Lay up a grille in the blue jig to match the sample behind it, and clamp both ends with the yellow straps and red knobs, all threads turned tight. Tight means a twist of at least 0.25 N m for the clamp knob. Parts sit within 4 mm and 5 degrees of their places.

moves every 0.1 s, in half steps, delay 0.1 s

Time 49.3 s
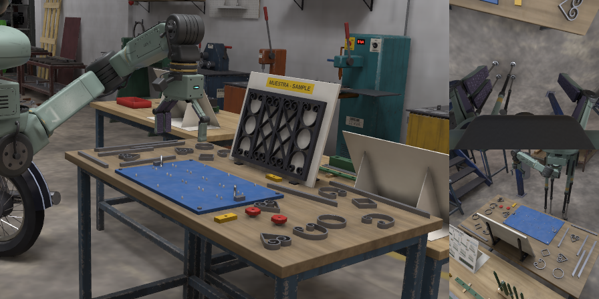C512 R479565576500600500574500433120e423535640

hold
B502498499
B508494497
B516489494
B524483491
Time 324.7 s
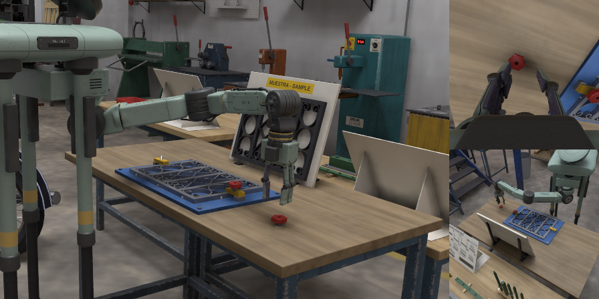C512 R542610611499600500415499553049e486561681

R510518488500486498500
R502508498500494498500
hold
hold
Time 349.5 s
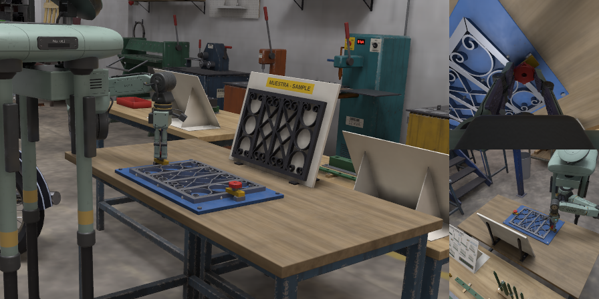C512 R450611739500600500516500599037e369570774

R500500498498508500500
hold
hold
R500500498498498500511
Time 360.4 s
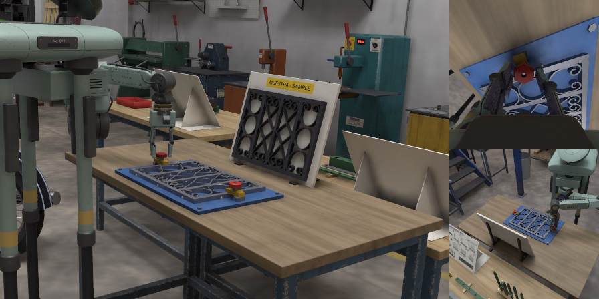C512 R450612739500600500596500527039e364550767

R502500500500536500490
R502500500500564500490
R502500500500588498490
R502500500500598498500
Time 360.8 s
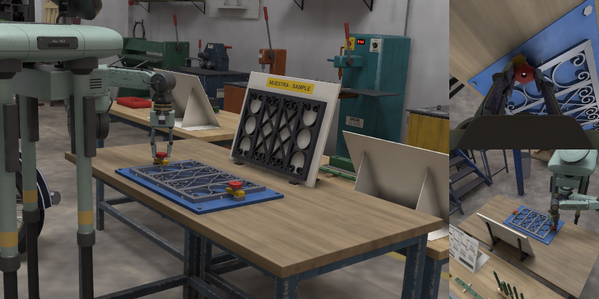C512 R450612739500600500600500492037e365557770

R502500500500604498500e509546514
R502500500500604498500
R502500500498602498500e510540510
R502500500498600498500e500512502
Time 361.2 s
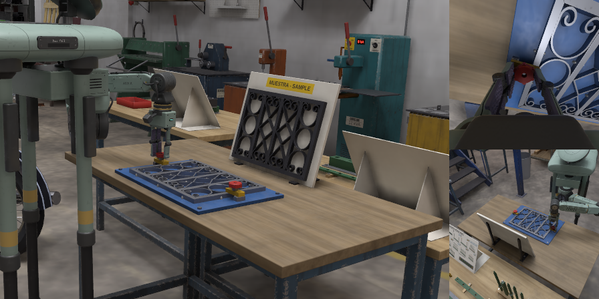C512 R450612739500600500566500425037e367566773

R503500497498602498500e498502500
R503500497498602498500e496496499
R503500497498604498500e500508502
R503500497498604498500e498504500
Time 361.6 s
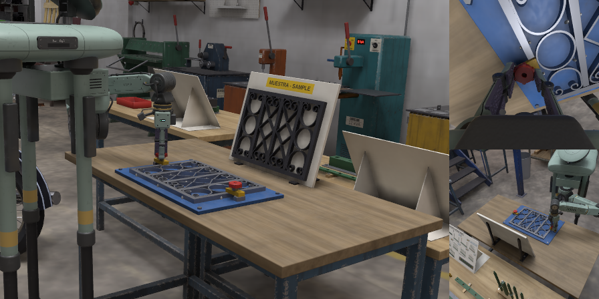C512 R449612739500600501496501400037e367565773

R503500497496602499500e500504500
R503500497496604499500e500496498
R503500497496602501500e503506503
R503500495498602500500e503504503
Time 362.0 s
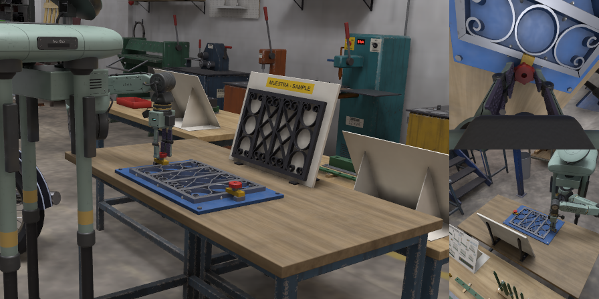C512 R450612739500600500428500430037e367566772

R503500495498602500500e502498502
R503500495498602500500e502492500
R501500496498604500500e502496500
R501500496498604500500e505508503
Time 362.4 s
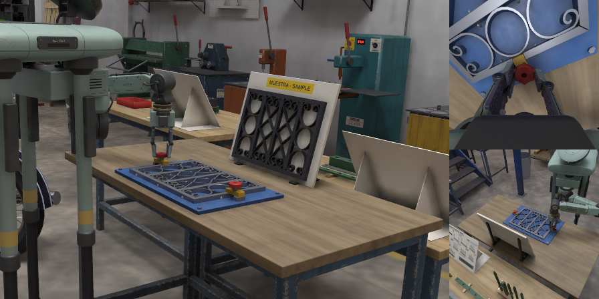C512 R450612739500600500400500499037e367565772

R501500496498598500500e506500501
R501500496498572500500e506494499
R501500496498546500500
R501500496498534500500
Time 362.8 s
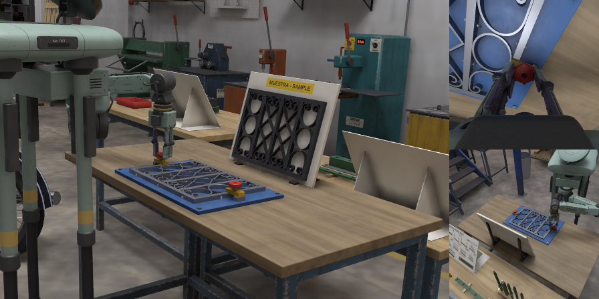C512 R450612739500600500417500556037e367566772

R501500496498532500500e505508503
R501500496498532500500e502490498
R501500496498532500500e497478495
R499500496498534500500
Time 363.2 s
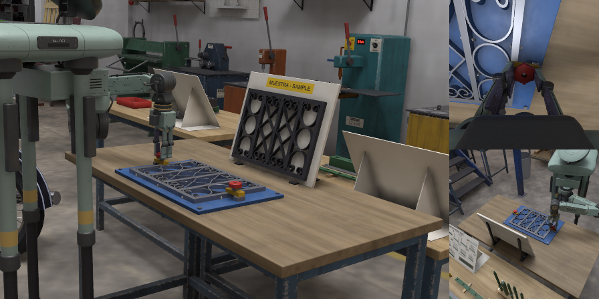C512 R450612739500600500432500573037e367564772

R499500496498530500500e502506502
R499500496498520500500
R501500496498510500500
hold
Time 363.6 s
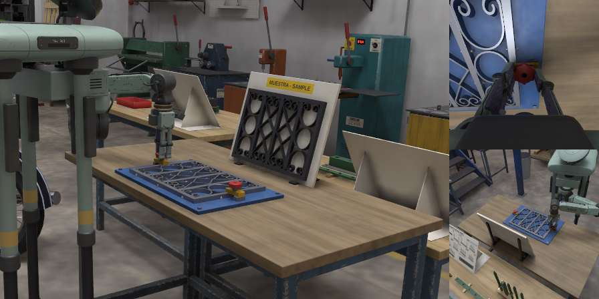C512 R450612739500600500444500583037e367565772

hold
R500500500500500500500
hold
hold
hold
R500500500500500500511
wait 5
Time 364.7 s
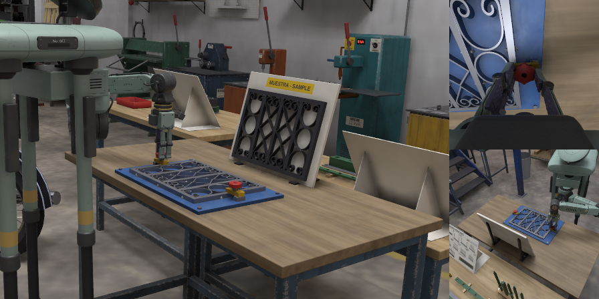C512 R450612739500600500445500583037e367565772

hold
hold
hold
hold
R500482500498502500540
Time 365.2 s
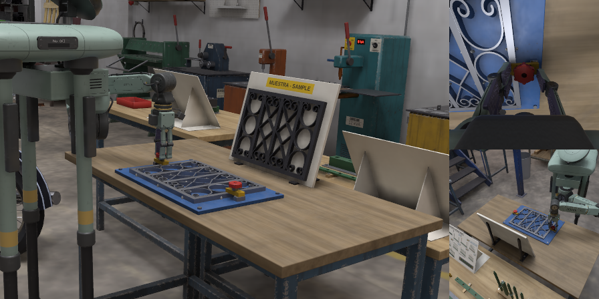C512 R450612739500600500445500583048e367565772

R500462500498500500540e503476495
R500432500500498500540e494430481
R500406500500500500540e495418477
R500390500500500500540e506434480
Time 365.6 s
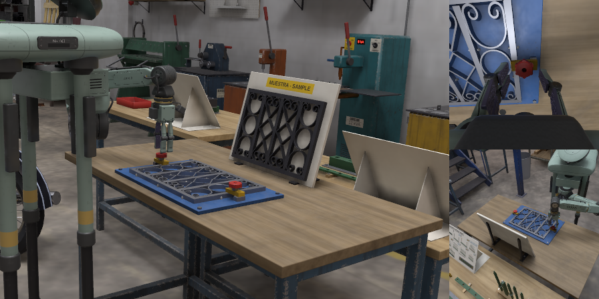C512 R450601739500600500445500583065e366554769

R500388500500500500540e511446483
R500396500500500502540e513450485
R500406500500500502533e515456486
R500434500e512470491
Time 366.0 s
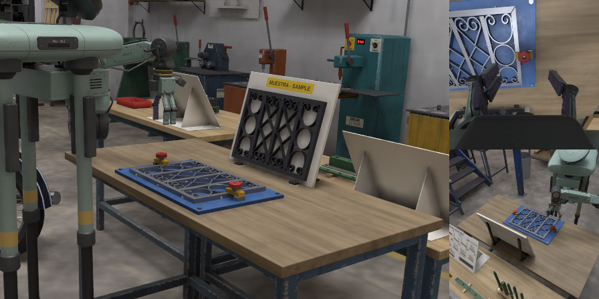C512 R450577739500600500445500583100e369543766

R500458500e507480494
R500482500
hold
R500500500
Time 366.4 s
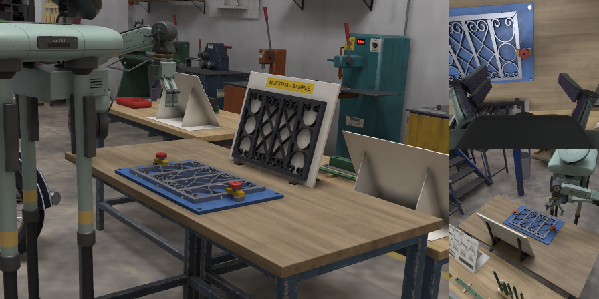C512 R450569739500600500445500583120e370540765

hold
hold
hold
hold
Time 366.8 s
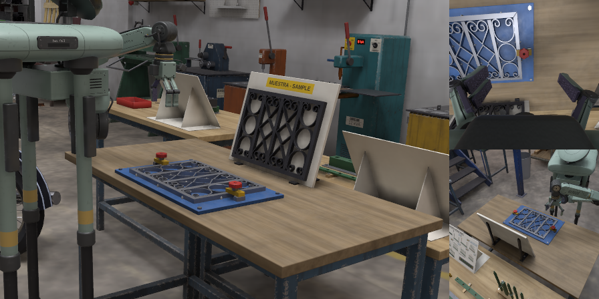C512 R450569739499600500445500583120e370540765

hold
hold
hold
hold
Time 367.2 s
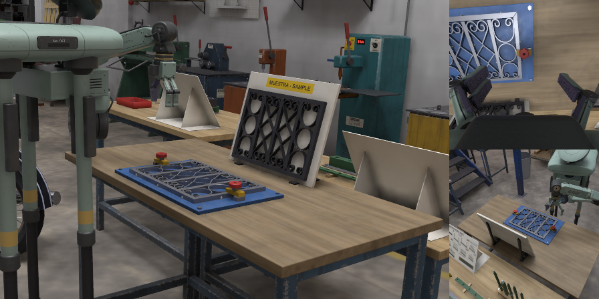C512 R450569739499600500445499583120e370540765

done
